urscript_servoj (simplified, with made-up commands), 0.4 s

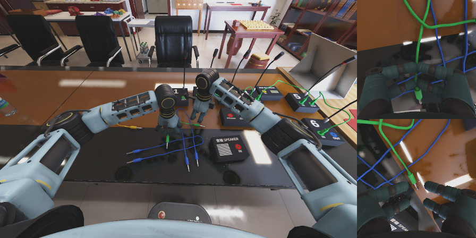R joints 68 17 -64 76 64 -102 75, 536 -73 61, 0 0 -100, 91 -41 0, 24, tips 19 -20 109, 19 20 109, -19 20 109, -19 -20 109. L joints 68 28 -75 100 71 -97 150, 450 72 40, 0 0 -100, -13 -99 0, 0, tips 19 6 109, 19 -6 109, -19 -8 110, -19 8 110. Torso joints 593. Base. Head 4 50. Camera 131 6 528, 64 4 -77, 7 -100 0
right: servoj([1.1830, 0.2921, -1.1133, 1.3183, 1.1157, -1.7815, 1.3115])
right: rq_move(199)
right: set_thumb([0.019, -0.020, 0.109])
right: set_index([0.019, 0.020, 0.109])
right: set_middle([-0.019, 0.020, 0.109])
right: set_ring([-0.019, -0.020, 0.109])
left: servoj([1.1813, 0.4974, -1.3033, 1.7489, 1.2421, -1.6938, 2.6203])
left: rq_move(255)
left: set_thumb([0.019, 0.006, 0.109])
left: set_index([0.019, -0.006, 0.109])
left: set_middle([-0.019, -0.008, 0.110])
left: set_ring([-0.019, 0.008, 0.110])
set_torso([0.593])
set_base([0.000, 0.000, 0.0000])
set_head([0.0701, 0.8733])

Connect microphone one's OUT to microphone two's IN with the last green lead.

right: servoj([1.1787, 0.2553, -1.1417, 1.2991, 1.1104, -1.7577, 1.2083])
right: rq_move(198)
right: set_thumb([0.019, -0.021, 0.109])
left: servoj([1.1595, 0.5810, -1.3051, 1.8927, 1.2487, -1.7077, 2.6062])
left: set_thumb([0.019, 0.003, 0.106])
left: set_index([0.019, -0.001, 0.105])
left: set_middle([-0.019, -0.002, 0.105])
left: set_ring([-0.019, 0.001, 0.105])
set_base([0.000, 0.000, -0.0002])
set_head([0.0730, 0.8732])
